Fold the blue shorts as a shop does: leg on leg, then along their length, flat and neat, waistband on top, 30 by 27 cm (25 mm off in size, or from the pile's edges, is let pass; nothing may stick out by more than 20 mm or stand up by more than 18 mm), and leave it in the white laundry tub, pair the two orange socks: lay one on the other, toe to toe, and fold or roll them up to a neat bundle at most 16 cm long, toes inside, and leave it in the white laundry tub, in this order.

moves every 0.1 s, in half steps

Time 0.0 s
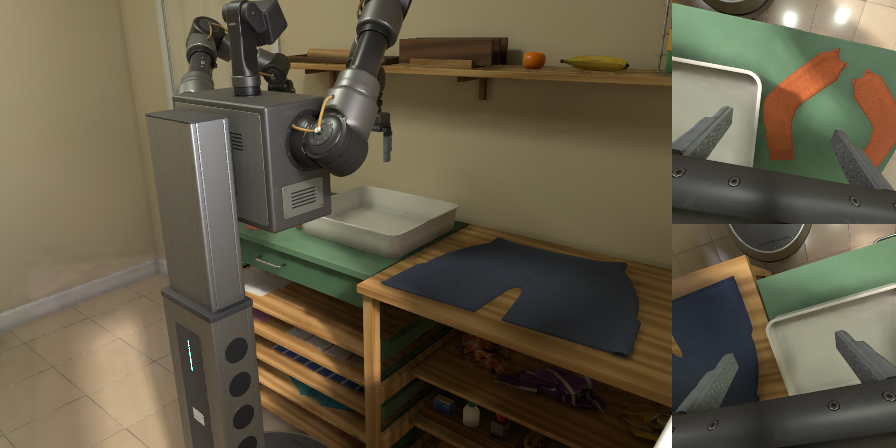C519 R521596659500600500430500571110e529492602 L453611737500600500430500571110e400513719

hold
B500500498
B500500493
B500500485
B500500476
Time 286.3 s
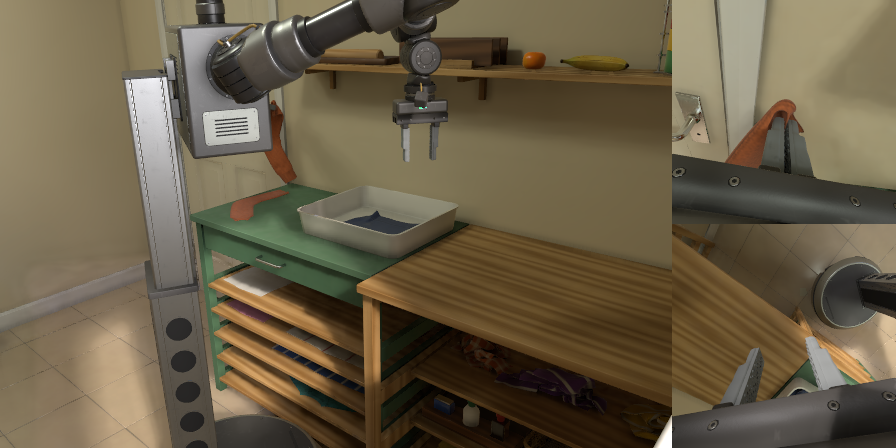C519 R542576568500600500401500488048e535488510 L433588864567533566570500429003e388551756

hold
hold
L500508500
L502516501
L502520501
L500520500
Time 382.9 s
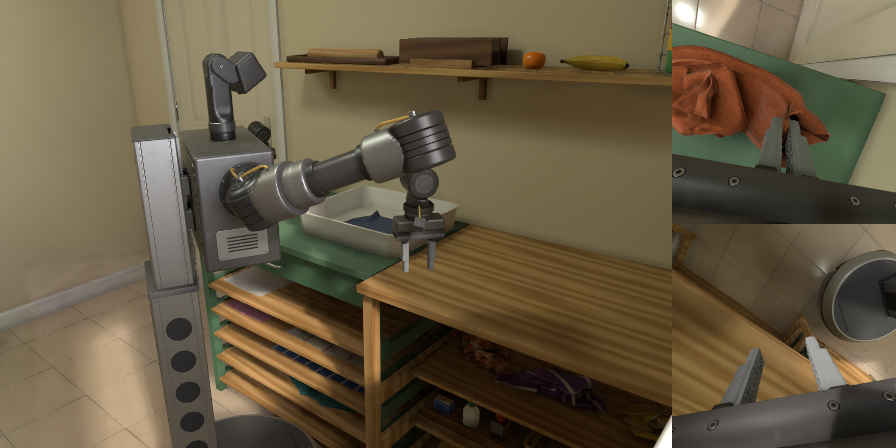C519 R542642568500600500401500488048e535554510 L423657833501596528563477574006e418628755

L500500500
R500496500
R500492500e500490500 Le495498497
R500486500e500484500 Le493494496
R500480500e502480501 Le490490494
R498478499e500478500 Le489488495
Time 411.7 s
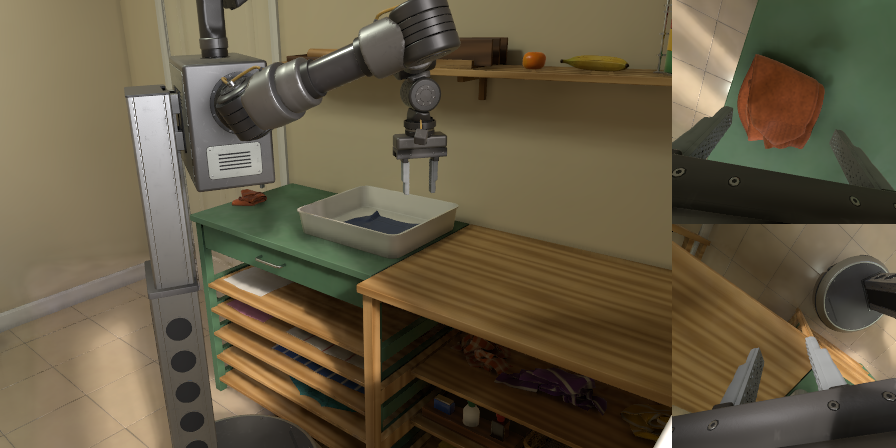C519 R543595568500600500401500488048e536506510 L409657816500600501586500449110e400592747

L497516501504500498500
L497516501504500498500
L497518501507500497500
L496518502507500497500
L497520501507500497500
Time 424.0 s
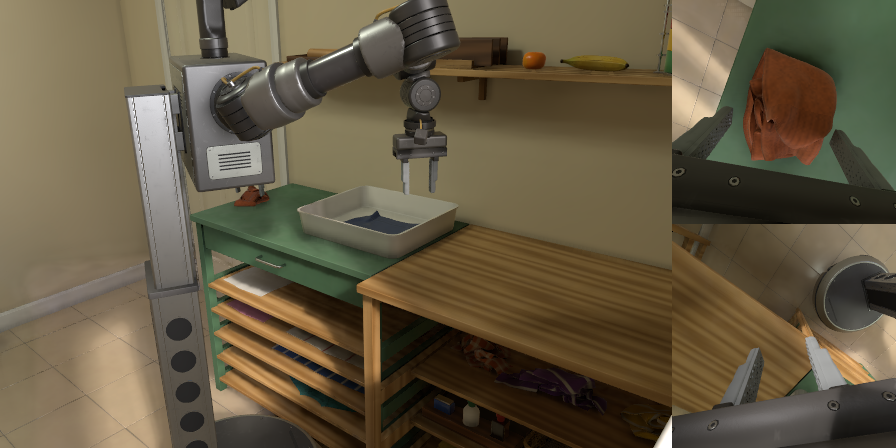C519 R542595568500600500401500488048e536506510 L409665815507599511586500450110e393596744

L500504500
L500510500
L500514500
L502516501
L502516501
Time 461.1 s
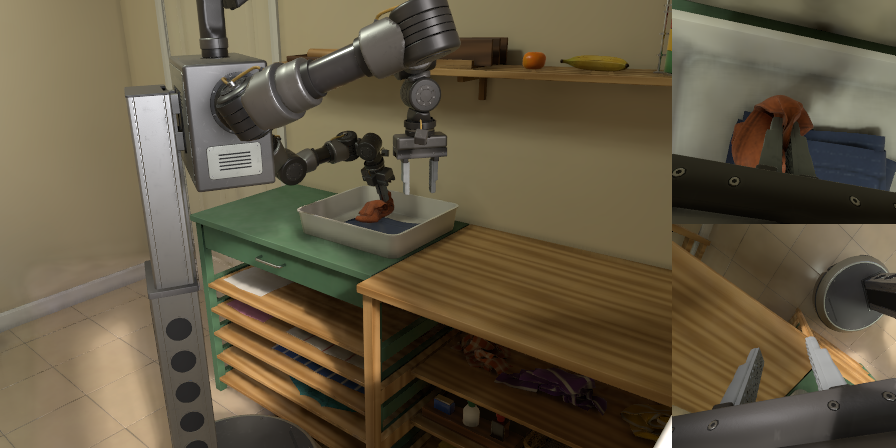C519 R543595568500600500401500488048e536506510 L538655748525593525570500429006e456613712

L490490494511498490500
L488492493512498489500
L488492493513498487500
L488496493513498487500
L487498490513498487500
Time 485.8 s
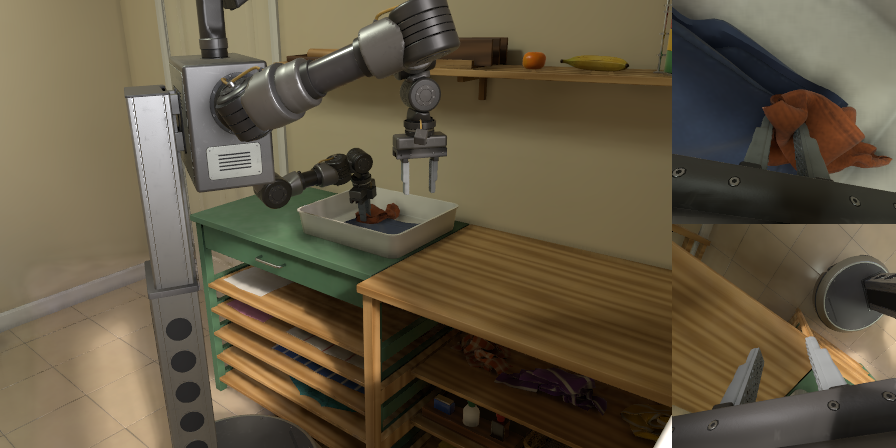C519 R542595568500600500401500488048e535506510 L520667735510598517550481584024e445626694

L503500507
L504502505501500498496
L504500505
L502500504503500499492
L503498507500500500492
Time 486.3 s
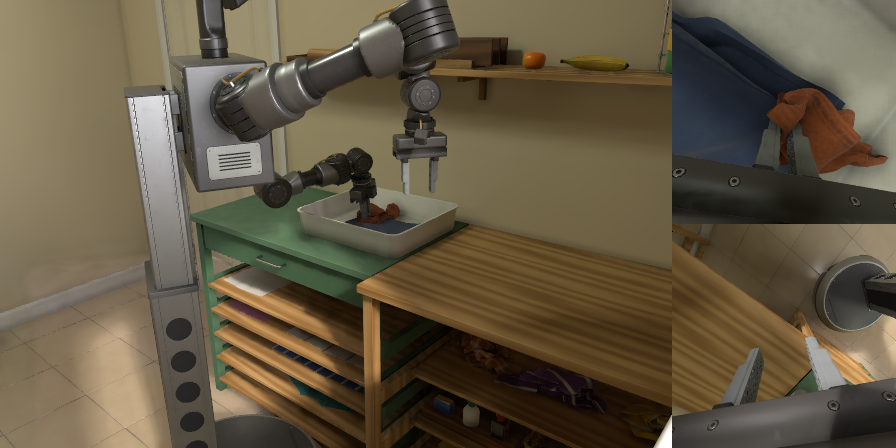C519 R542595568500600500401500488048e535506510 L521667736511598518550479584008e445626695

L503500507500500500500
L502498504
L502500501
hold
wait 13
L500498500
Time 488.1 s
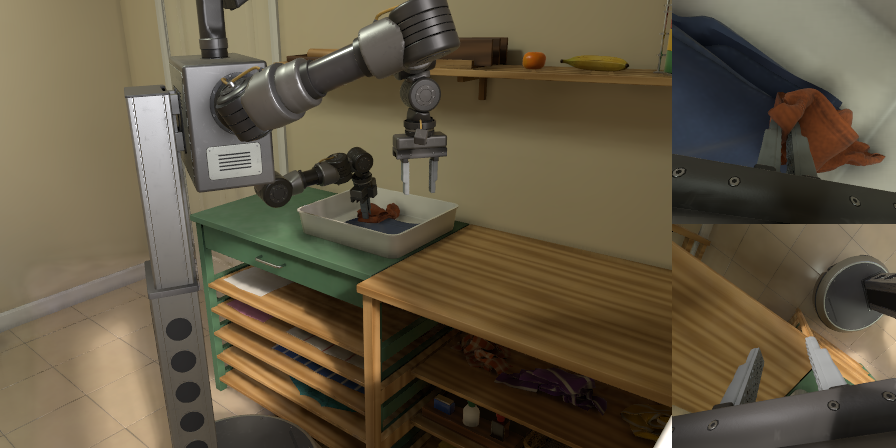C519 R542595568500600500401500488048e535506510 L521667737511598518550479584008e446626695

L502494501501500498500
L502490501
L501488503503502499500
L501486503503502499500
L502486501504502498500
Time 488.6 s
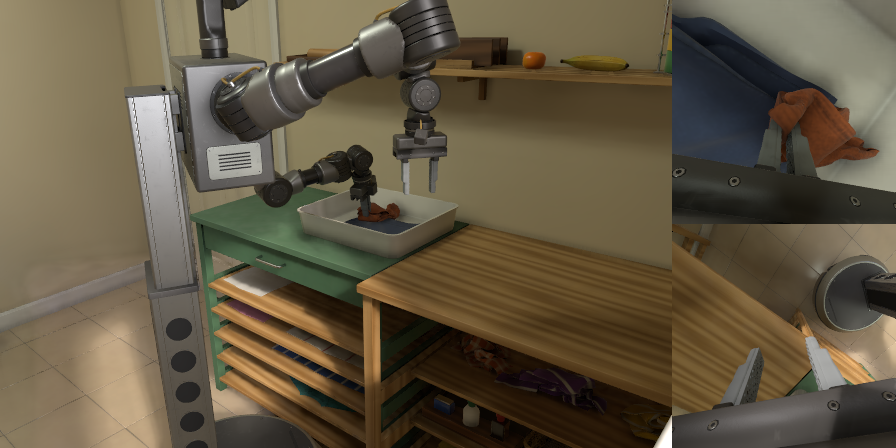C519 R543595568500600500401500488048e535506510 L522664737512598519550478584008e446626696

L502484501
L502484501504502498500
L503482502
L503482502504502498500
L503482502
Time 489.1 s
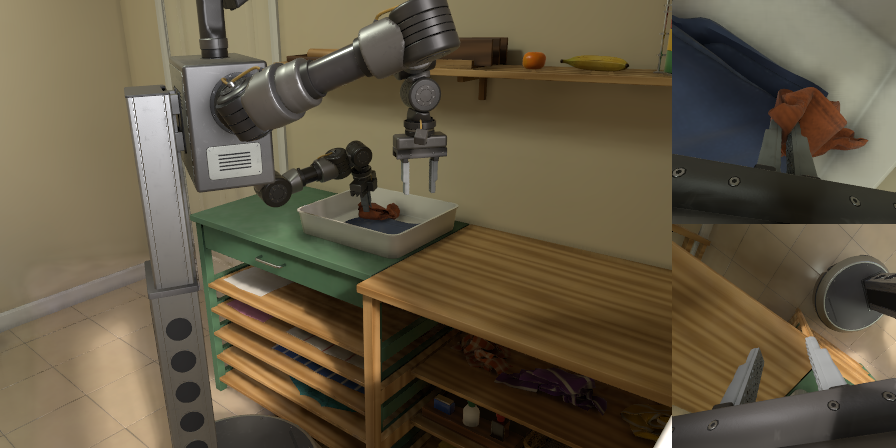C519 R543595568500600500401500488048e535506510 L522660738514597521551475582008e445626696

L502482501504502498500
L502482501
L502484501504502498500
L502484501
L502484501503502499500
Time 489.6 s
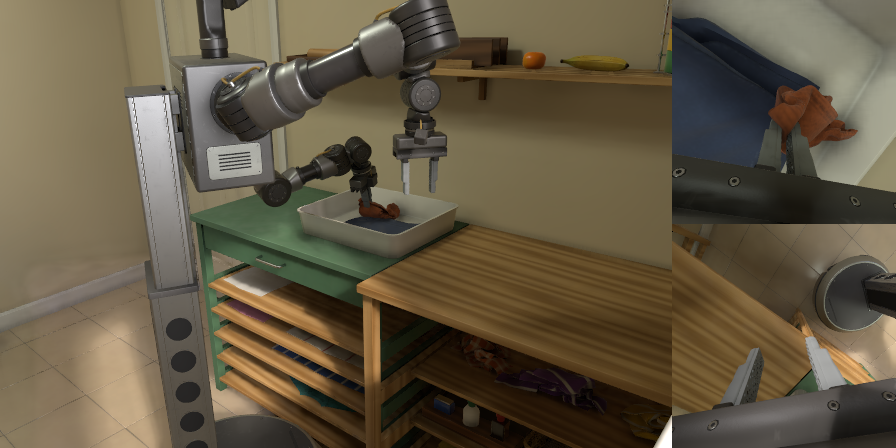C519 R543595568500600500401500488048e535506510 L523656738516596524552472581007e445626697

L501484503503502499500
L501486503
L502488501501502498500
L502490501
L500494500501500498500
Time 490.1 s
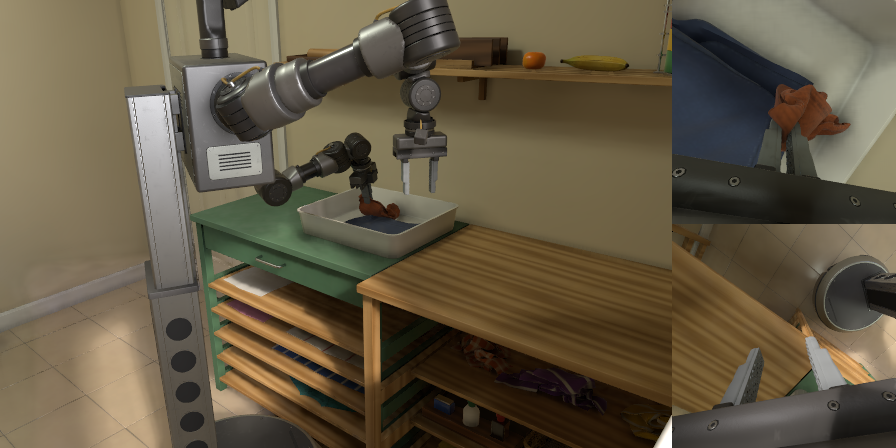C519 R543595568500600500401500488048e535506510 L523653738517595525553470580007e446625697

L500498500
hold
hold
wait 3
L502496501503502499500
L502492504
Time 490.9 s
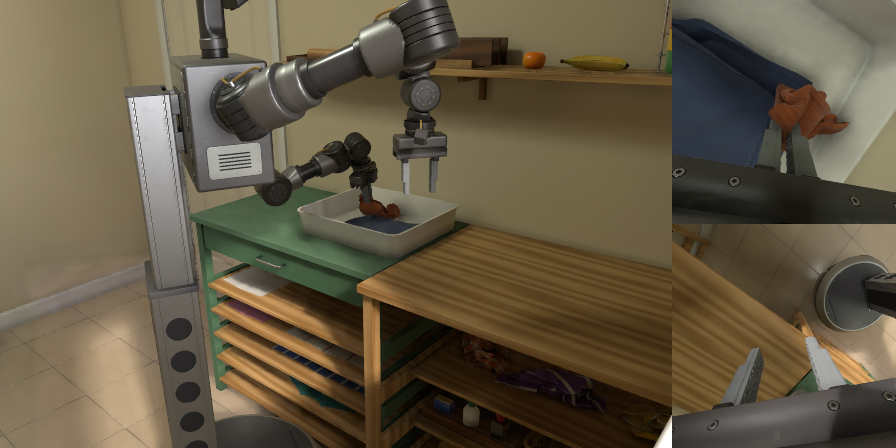C519 R543595568500600500401500488048e535506510 L523652738517595526553469579007e445625698

L502488504504502498500
L504486505
L505486503505502496500
L507484504505502496500
L505484503505502496500
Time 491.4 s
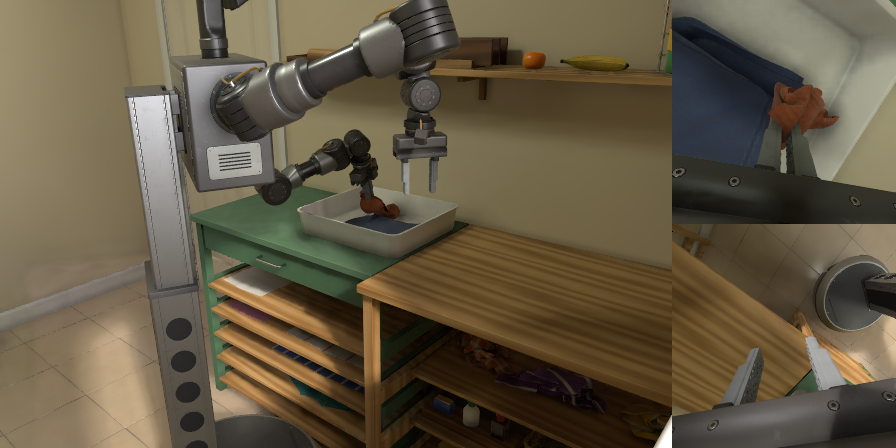C519 R543595568500600500401500488048e535506510 L524650739520594528553466578007e445625699

L506484506505502496500
L506484506505502496500
L506482506507504497500
L506478506507504497500
L506478506505502496500
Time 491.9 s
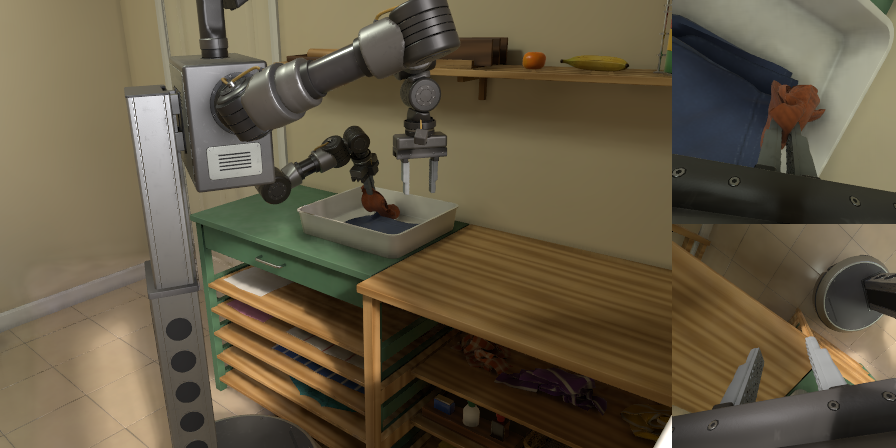C519 R543595568500600500401500488048e535506510 L526645741523592533554460574007e445624701

L506480506506502494500
L506480506506502494500
L506478506508504495500
L506478506507504497500
L506478506507502497500
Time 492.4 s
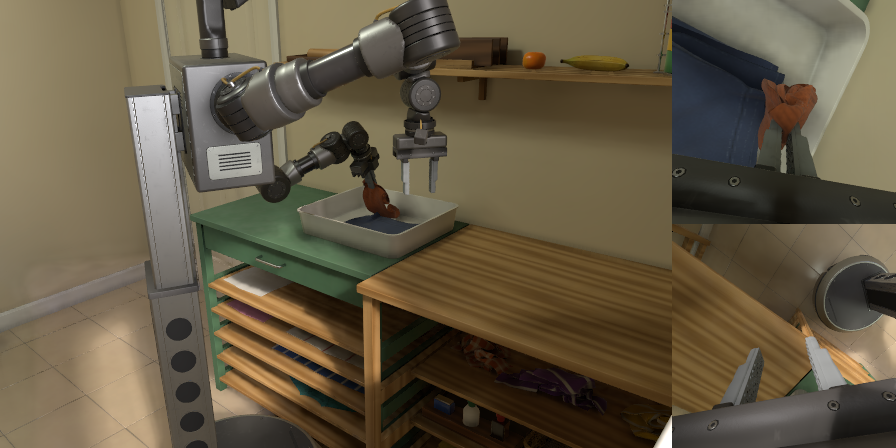C519 R542595568500600500401500488048e535506510 L528640742528589537554454571007e444624703

L506478506506502494500
L506478506506502494500
L505478503506504494500
L505478503506502494500
L505478503506502494500
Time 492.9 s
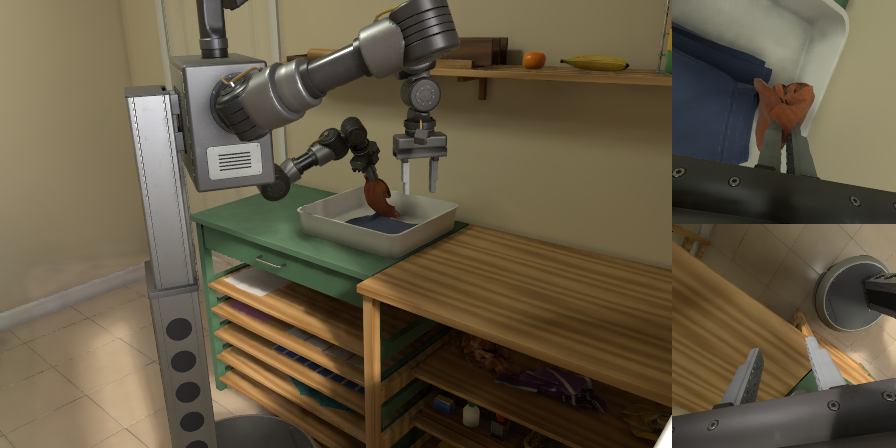C519 R542595568500600500401500488048e535506510 L529634743532586540553448567007e444623705

L506480506506502494500
L506480506505504496500
L504480505505502496500
L503480502505502496500
L503482502507502497500
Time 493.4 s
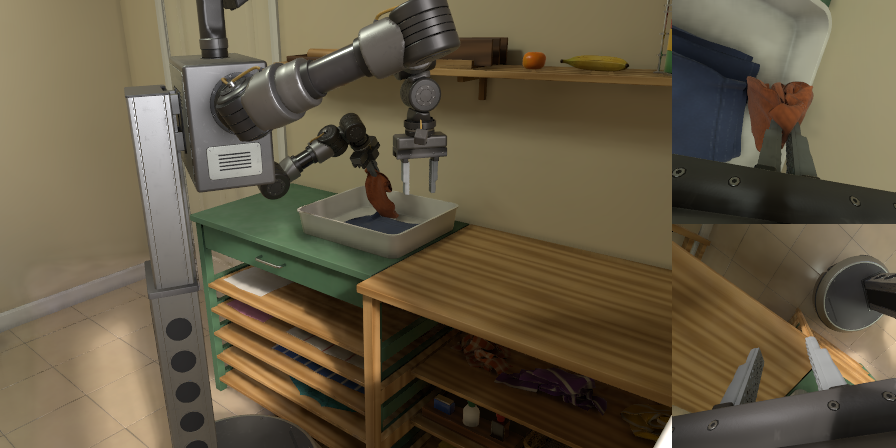C519 R543595568500600500401500488048e535506510 L530629744536582544552443564007e444622707

L502484504505502496500
L502486504505502496500
L502486504504502498500
L503486502504502498500
L503488502504502498500
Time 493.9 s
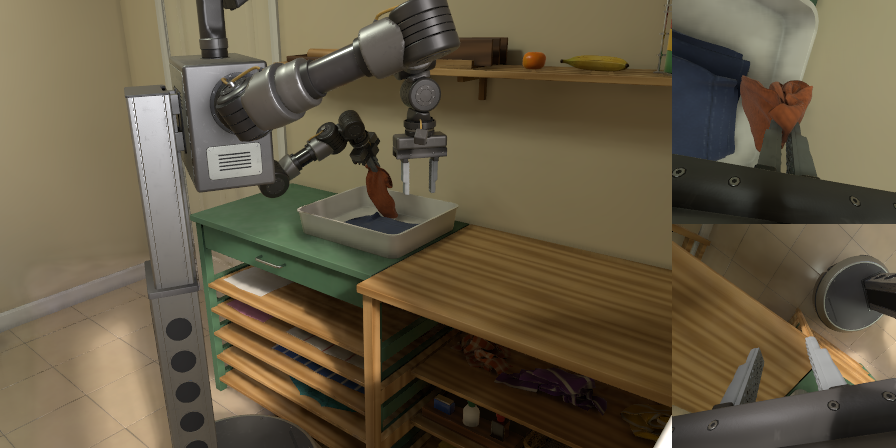C519 R542595568500600500401500488048e535506510 L531626745539580546552440561007e443621709

hold
hold
hold
hold
hold
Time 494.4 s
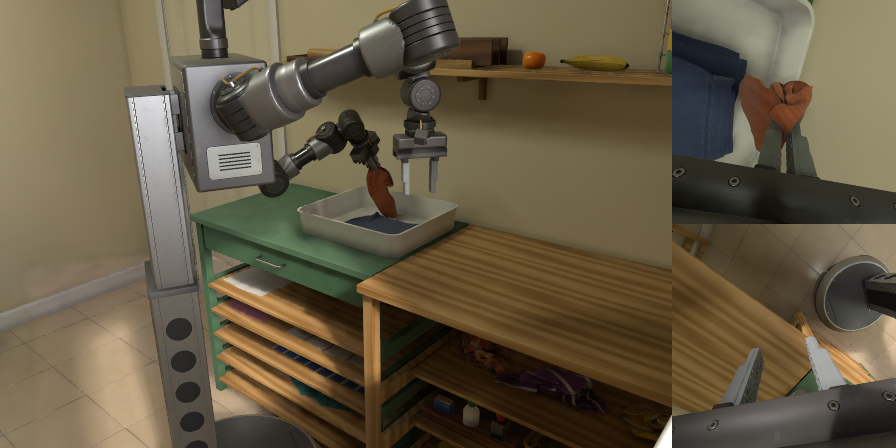C519 R543595568500600500401500488048e535506510 L531625745540579547551439560007e443621710

hold
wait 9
L500496500501502498500
L500492500501504498500
L500490500501506498500
L502488501501506498500
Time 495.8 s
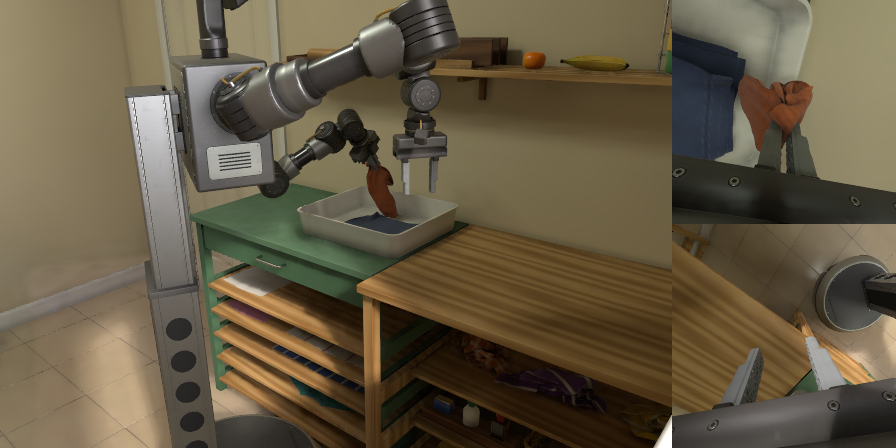C519 R543595568500600500401500488048e535506510 L531624745541578546552438559007e443622709

L502488501501508498500
L502486501501508498500
L503486499502510497500
L503484499504510498500
L503484499504510498500
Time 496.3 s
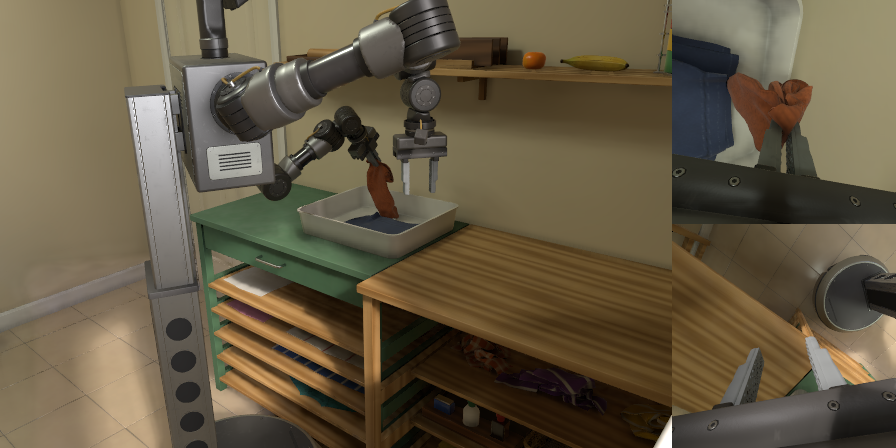C519 R543595568500600500401500488048e535506510 L532621746546577544555436554007e445623704

L502484501502510497500
L502484501502510497500
L502484501501512498500
L502482501503510499500
L502484501502510497500
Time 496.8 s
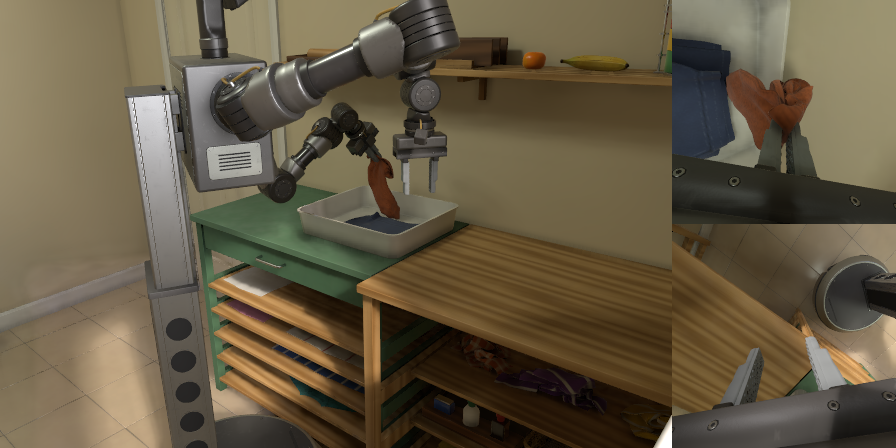C519 R543595568500600500401500488048e535506510 L532617746552575540559434547007e449624698

L502486501502510497500
L502488501501510498500
L503488499503508499500
L501488498503506499500
L500488500501506498500
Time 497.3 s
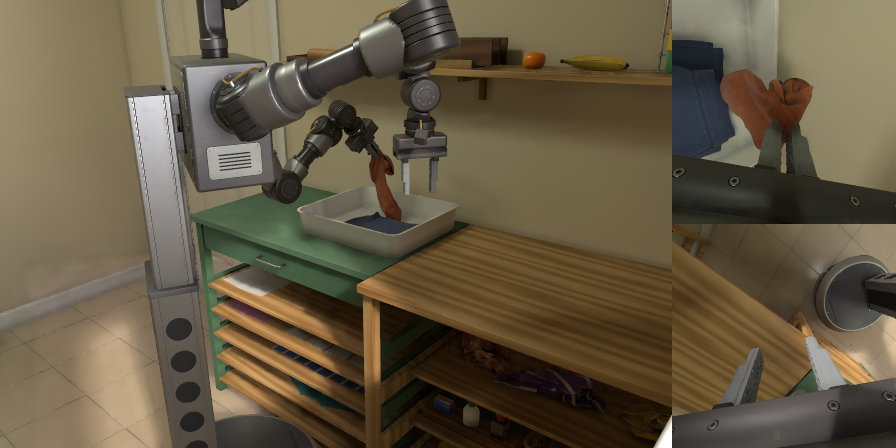C519 R543595568500600500401500488048e535506510 L533614746556574538561433541007e453623693

L500490500501506498500
hold
hold
L499500502
hold
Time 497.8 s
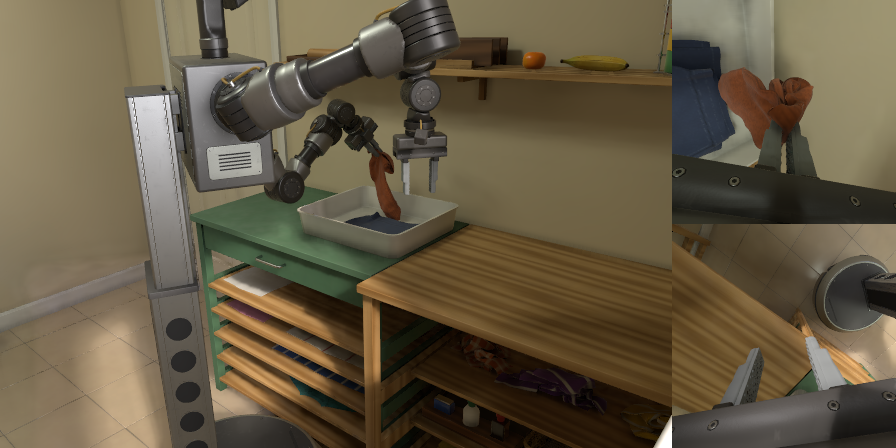C519 R543595568500600500401500488048e535506510 L533613746557573537562432540007e455623690

hold
hold
hold
hold
hold
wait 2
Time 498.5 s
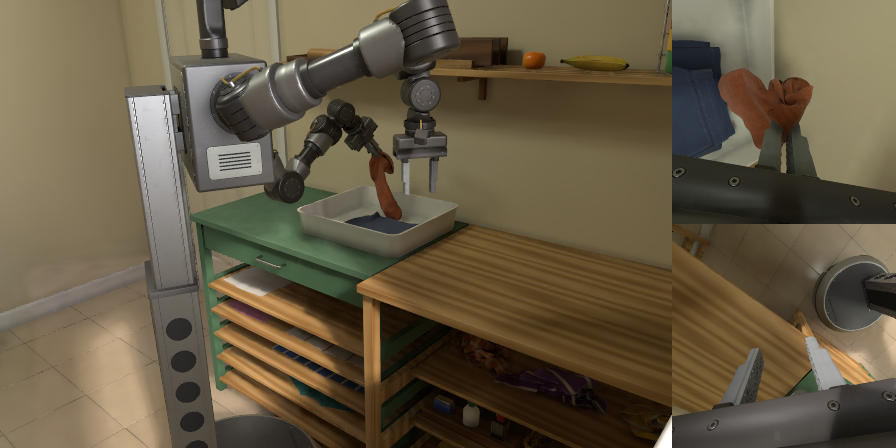C519 R543595568500600500401500488048e535506510 L533613746557573537562432540007e455623690

hold
hold
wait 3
L499496502
L498494503
L495492504500502500500
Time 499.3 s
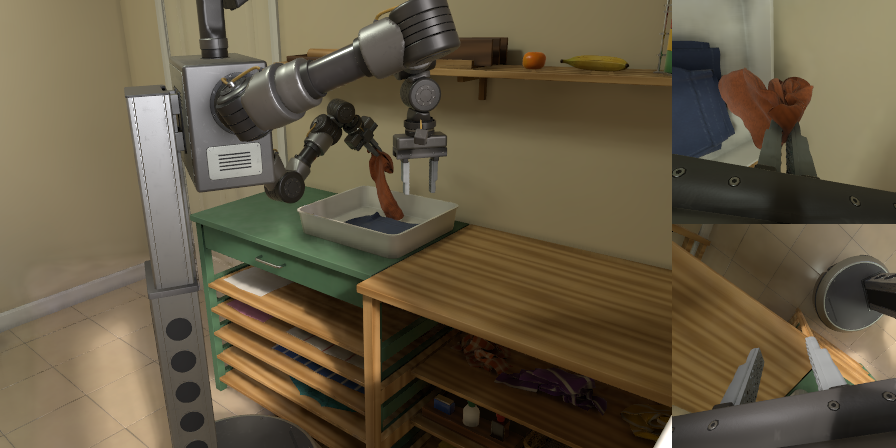C519 R543595568500600500401500488048e535506510 L533612746557573537562432540007e455623690

L494492506
L491492506
L490492508
L490492508500502500500
L489494510
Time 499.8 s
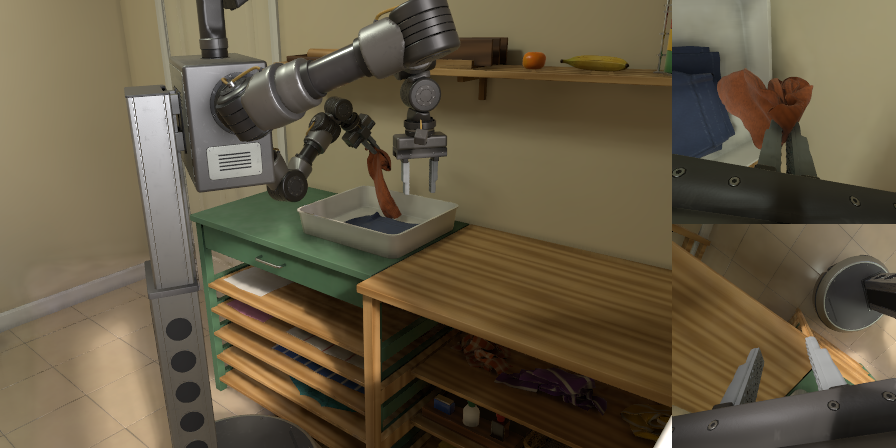C519 R543595568500600500401500488048e535506510 L531610748558573536562432539007e458622689

L487496509500502500500
L487496509
L487498509
L486500510500502500500
L486500510
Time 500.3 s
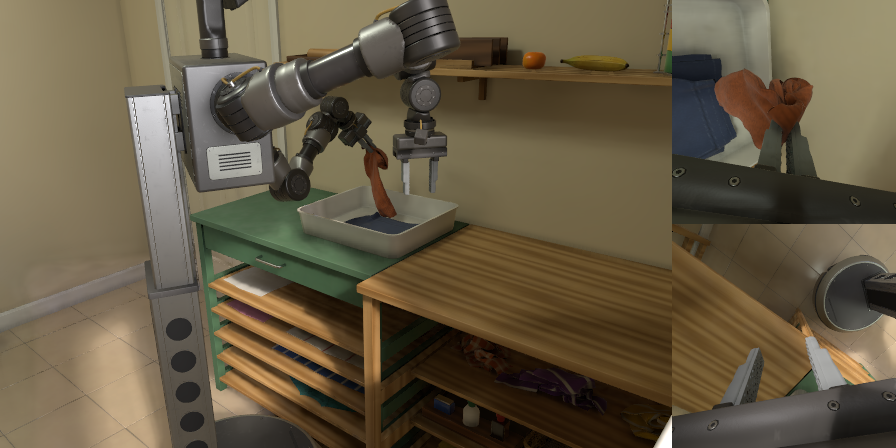C519 R543595568500600500401500488048e535506510 L528610750558573535563432538007e460621686

L489500510
L490502508
L492502505
L493500503
hold
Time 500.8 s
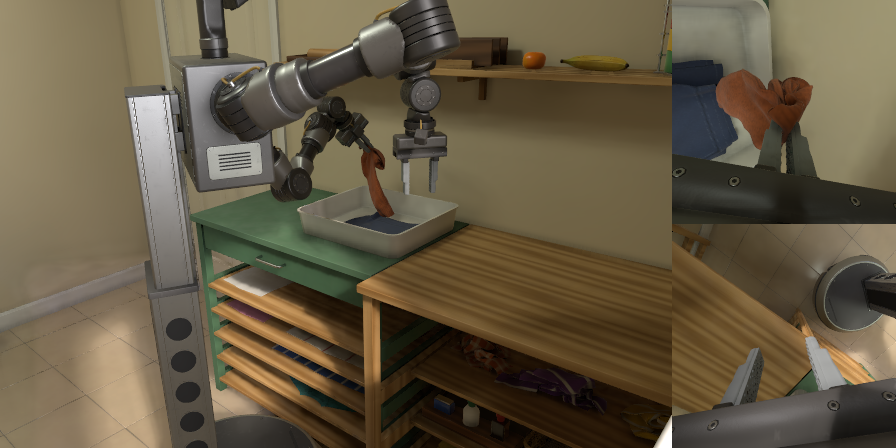C519 R543595568500600500401500488048e535506510 L526610752559573534563432538007e461621685

hold
hold
hold
L500500500
hold
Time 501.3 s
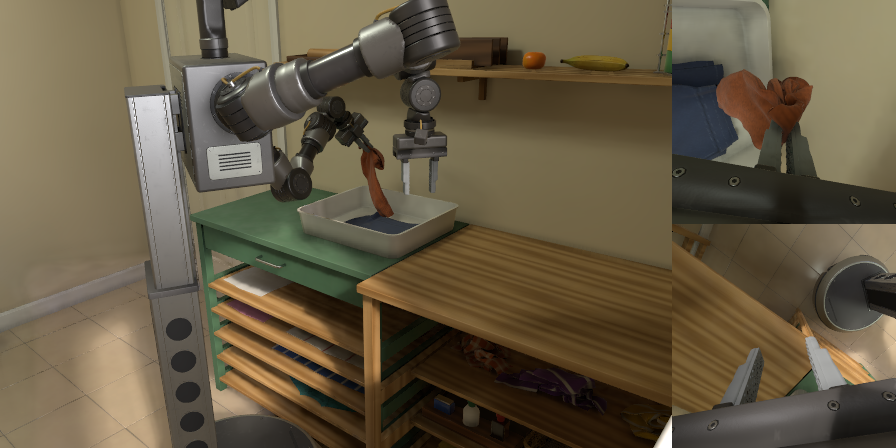C519 R543595568500600500401500488048e535506510 L526610752558573534563432538007e461621685

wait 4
L497500498
L492502495
L488504493499502502500
L486504492
L487506490498500503500
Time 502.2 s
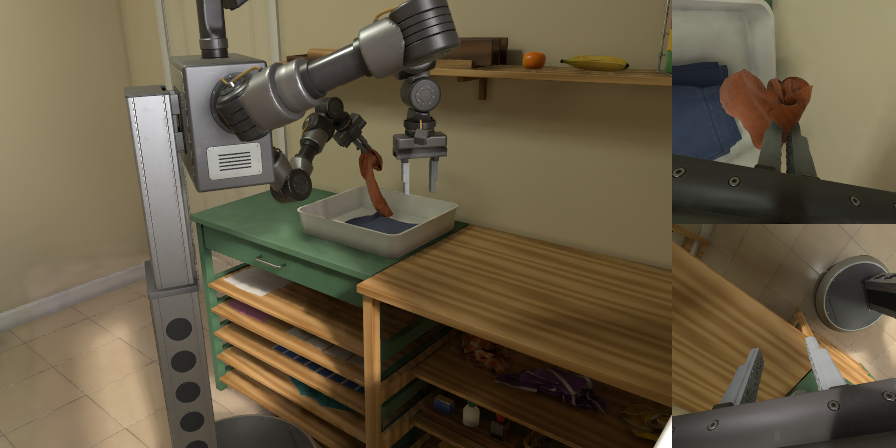C519 R542595568500600500401500488048e535506510 L524611751558574534564433538007e461621683

L487508490498500503500
L487508490498500503500
L486508489498500503500
L486510489498500503500
L486512489498500503500
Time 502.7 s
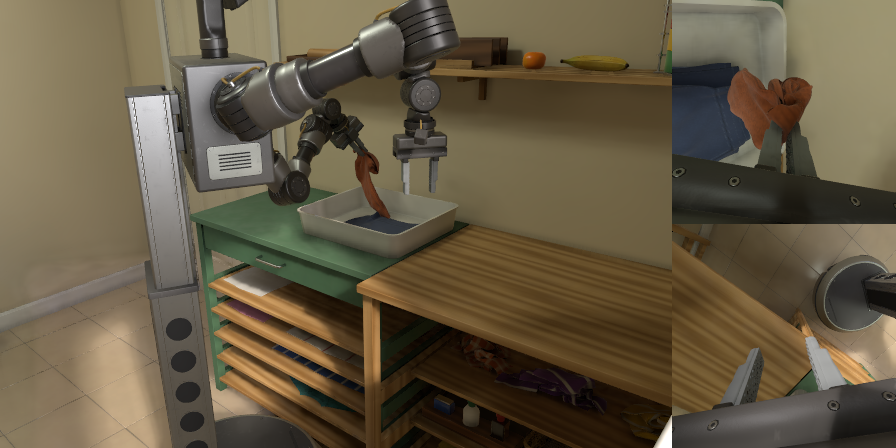C519 R543595568500600500401500488048e535506510 L520613748556576533566435539007e459623681

L487514487497500505500
L489514488
L489516488498500503500
L489518488498500503500
L489520488497500505500
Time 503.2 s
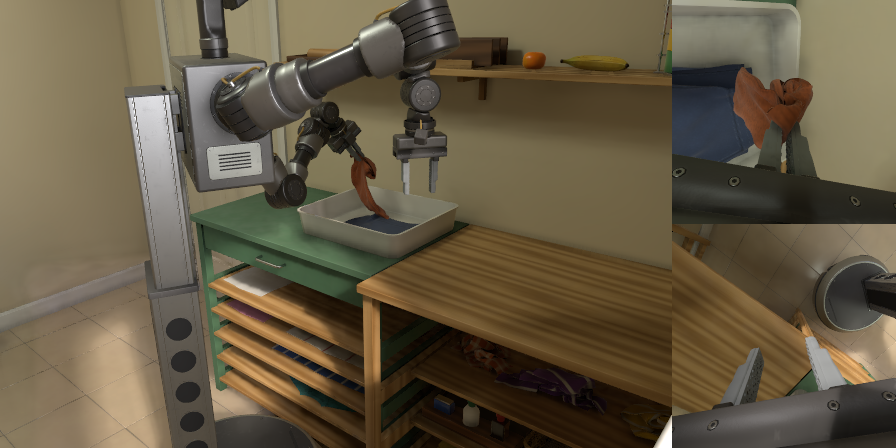C519 R543595568500600500401500488048e535506510 L517617745553579531568438540007e457624679

L489522488497500505500
L489522488497500505500
L489522488497500505500
L489520491497500505500
L489518491497500505500
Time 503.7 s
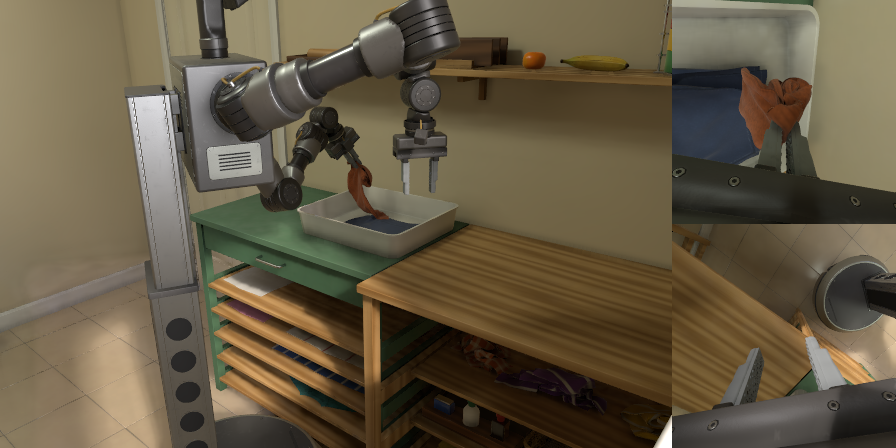C519 R543595568500600500401500488048e535506510 L515622743550582529570442542007e453626677

L490520489497500505500
L490520489497500505500
L492520490497500505500
L491518492497500505500
L493518493497500505500
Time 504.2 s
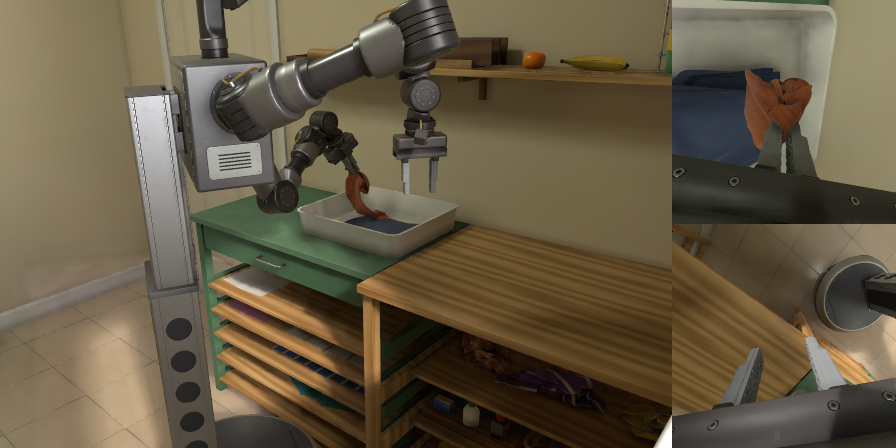C519 R543595568500600500401500488048e535506510 L513627740546584527572446543007e451628676

L494516491497500505500
L494516491497502505500
L494516491497502505500
L494514494497500505500
L494512494
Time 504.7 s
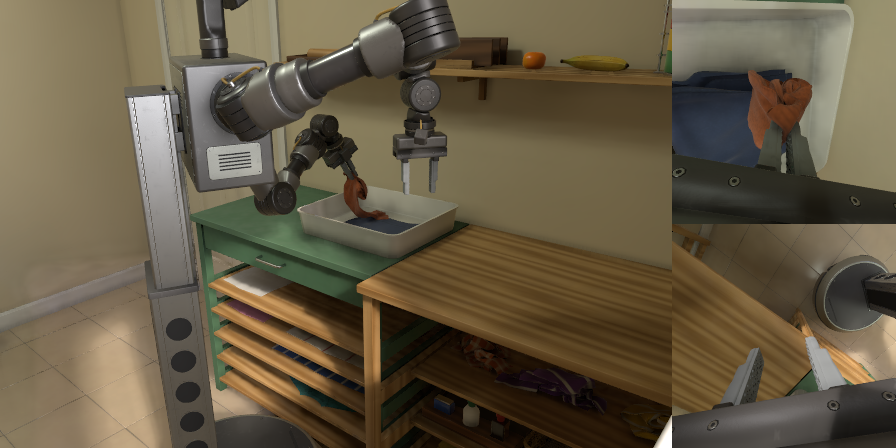C519 R543595568500600500401500488048e535506510 L511631738542587524575451544007e449629676

L496510495498500503500
L496510495
hold
hold
L500500500
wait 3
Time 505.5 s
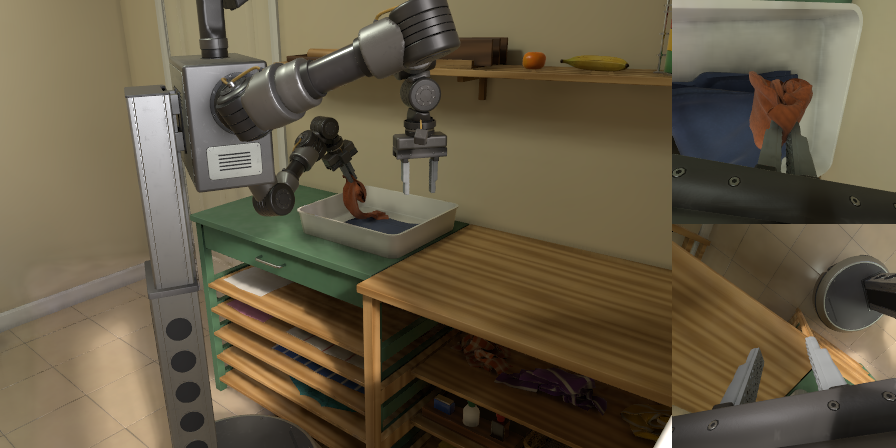C519 R543595568500600500401500488048e535506510 L510633737541588523576453545007e448629675

hold
L500504500501500503500
L500508500500500504500
L500512500497502505500
L500514500497502505500
L501516498497502505500
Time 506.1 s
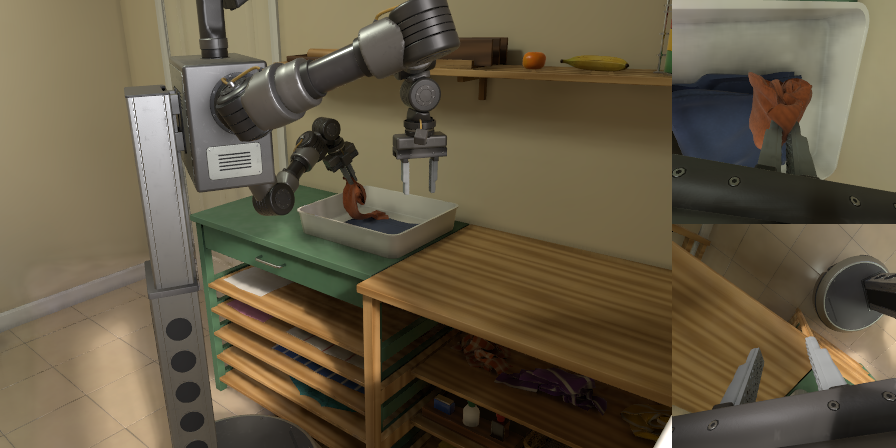C519 R542595568500600500401500488048e535506510 L510635737538590522578456545007e448629677

L501518498497502505500
L501518498496502507500
L500518500496502507500
L501518498496502507500
L501520498496502507500
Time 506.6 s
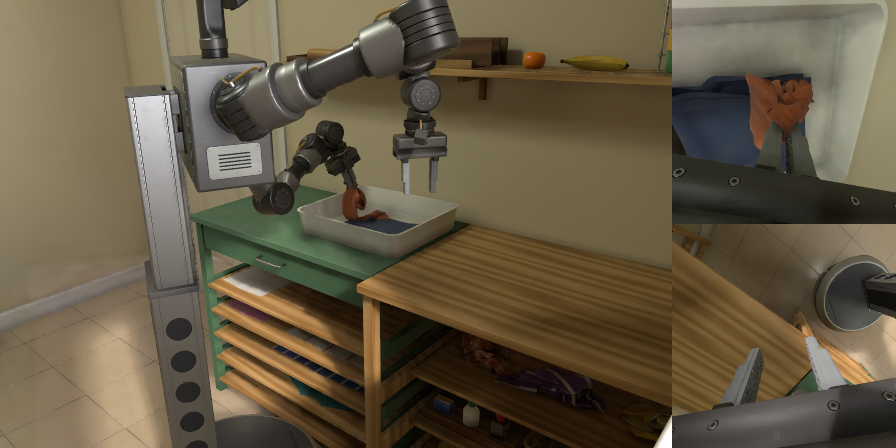C519 R543595568500600500401500488048e535506510 L511640737534592518581461545007e448629678

L504518498495502508500
L503520499495502508500
L504520500496504510500
L504522500495504511500
L506522499494504510500
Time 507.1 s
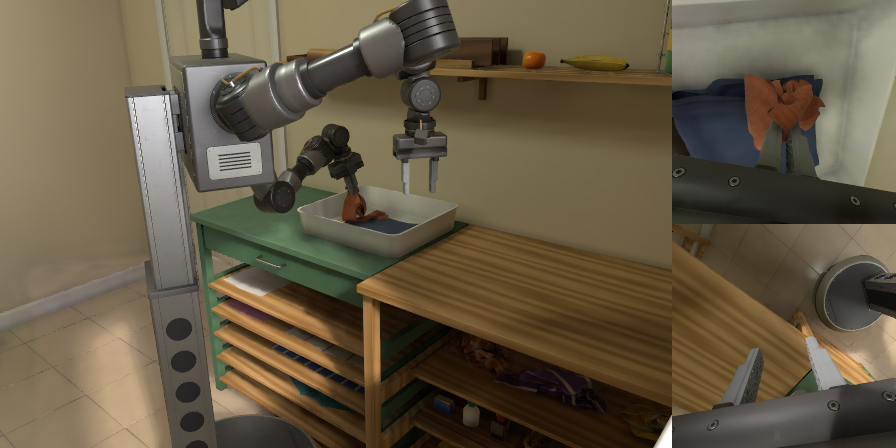C519 R543595568500600500401500488048e535506510 L512645737527595514585470544007e448628681

L506520499494504510500
L507518500494506510500
L508514503495506511500
L510512504496504510500
L511508505497504508500
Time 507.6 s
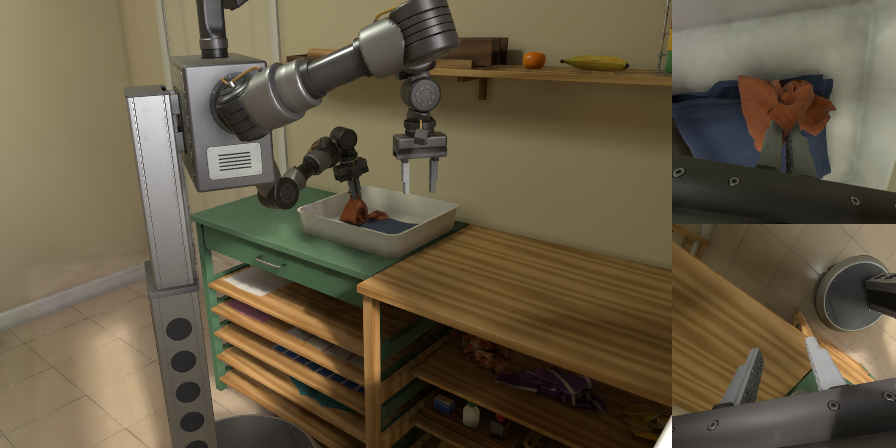C519 R543595568500600500401500488048e535506510 L513649737518598509589480542007e451626685

L513506506496504507500
L515504507496504507500
L515506507497504505500
L516504508499504506500
L516502508
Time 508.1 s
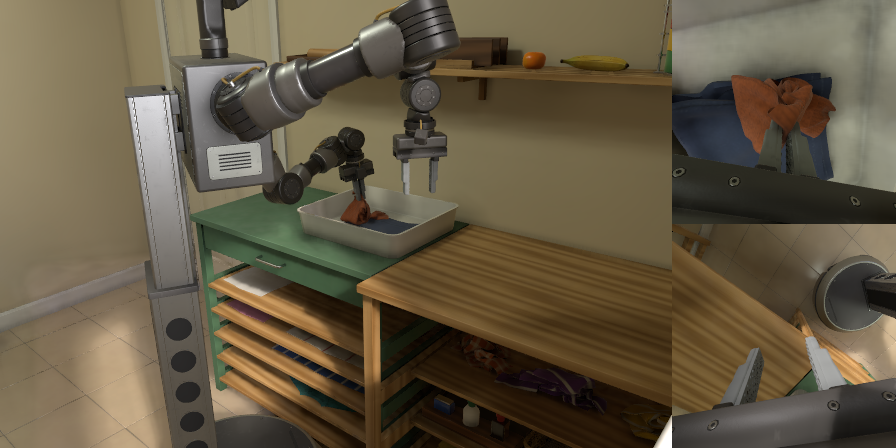C519 R543595568500600500401500488048e535506510 L517651739513599505591486539007e455624689

L515502510498502503500
L515502507498502503500
L512500507498502503500
L507500504
hold
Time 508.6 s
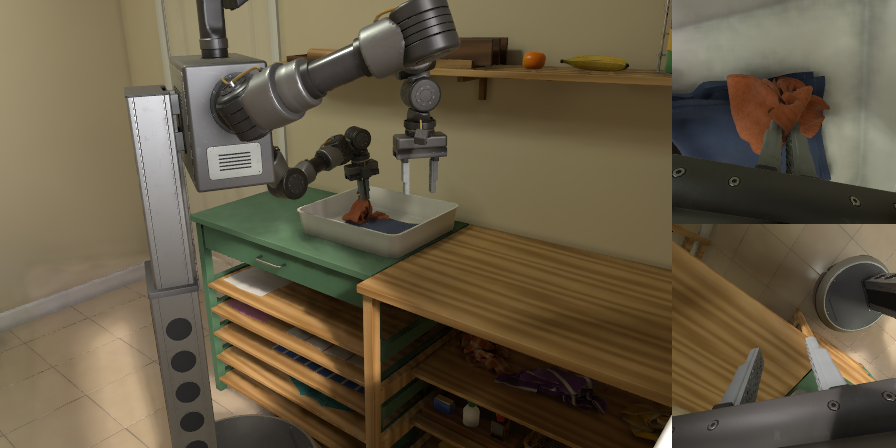C519 R543595568500600500401500488048e535506510 L520651741510599504592489538007e458621693

hold
hold
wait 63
L503500502499500502500
L508500503500500504500
L510500504500500504500
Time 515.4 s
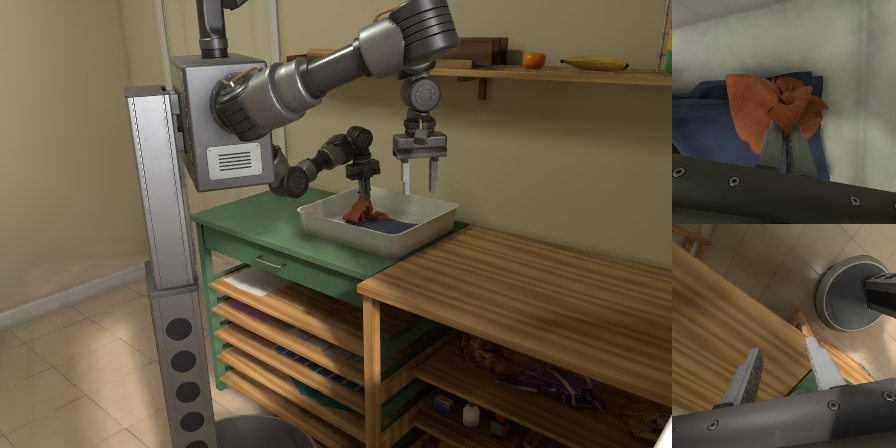C519 R542595568500600500401500488048e535506510 L521651741509600504592491538007e458620694

L508502505498500503500
L510502506498500503500
L513502506498500503500
L515502507500500504500
L514504508499500506500
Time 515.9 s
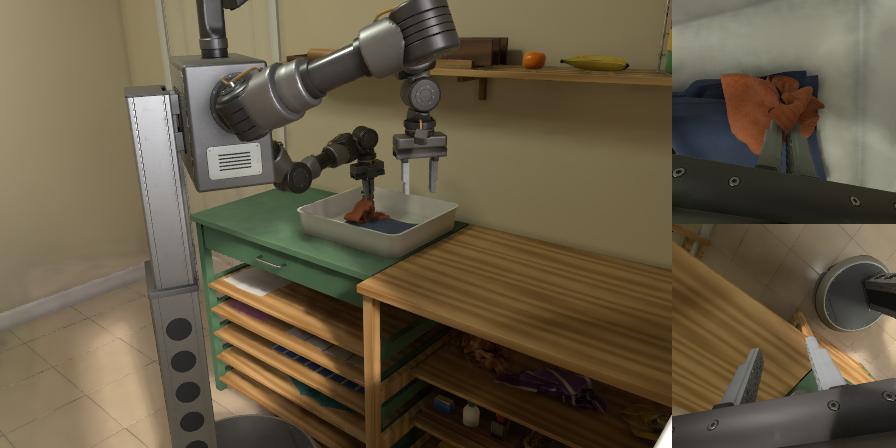C519 R542595568500600500401500488048e535506510 L524652742505600502592495538007e461618697

L515502510497500505500
L516504508497500505500
L517504506497500505500
L515506507499500506500
L515506507499500506500
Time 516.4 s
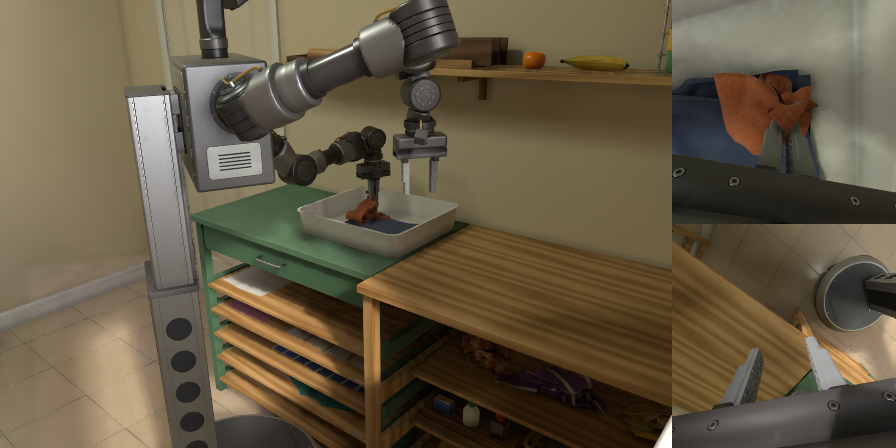C519 R543595568500600500401500488048e535506510 L528653744500600500592500538007e465613701

L515506507
L515506507498500503500
L514508508497500505500
L512510507497500505500
L513510506497500505500
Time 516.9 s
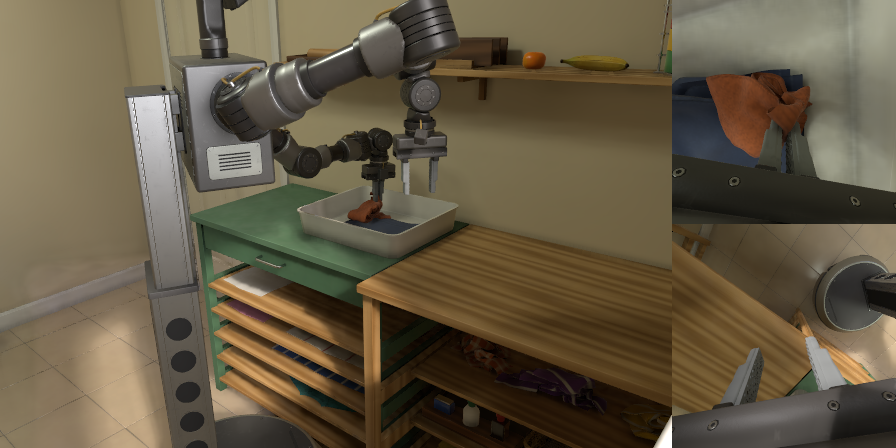C519 R543595568500600500401500488048e535506510 L532656746495600498592505538007e469607705

L511510505500500504500
L511508505500500504500
L510508504498500503500
L510506504498500503500
L507508504498500503500
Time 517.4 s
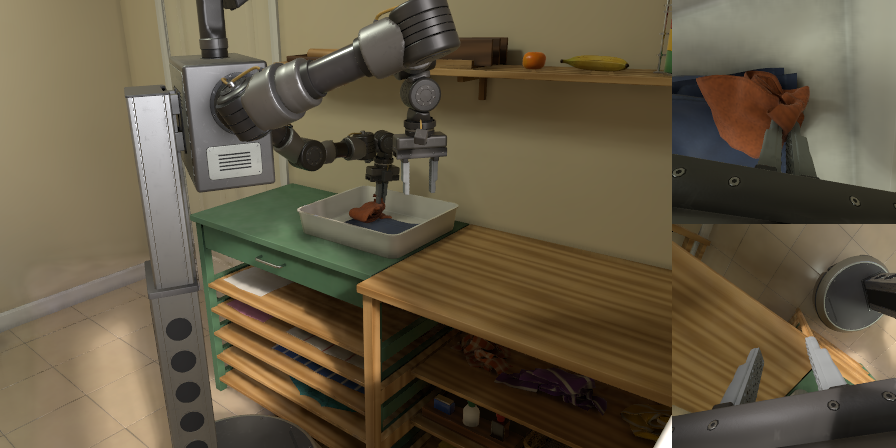C519 R543595568500600500401500488048e535506510 L534658747491600496592509538007e473602709

L507506504
L503504502499500502500
hold
hold
hold
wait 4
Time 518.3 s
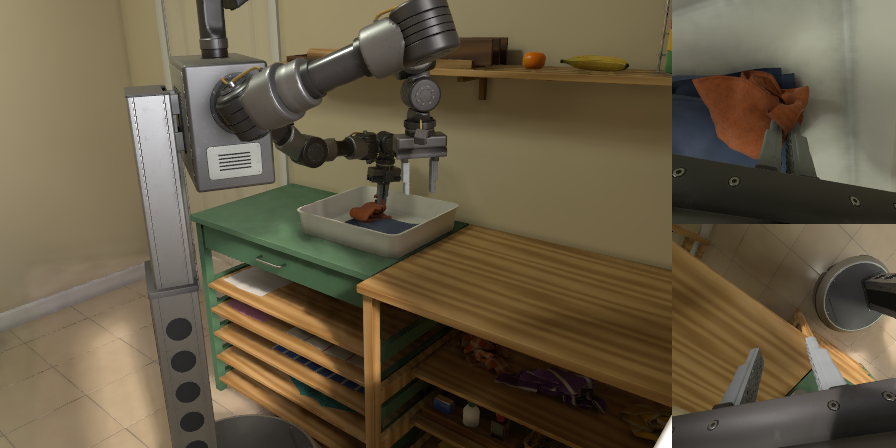C519 R543595568500600500401500488048e535506510 L535659747490599496592510538007e474600710

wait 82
L498502499
L498504499501500498500
L497506498
L497506498501500498500
L495506497501500498500
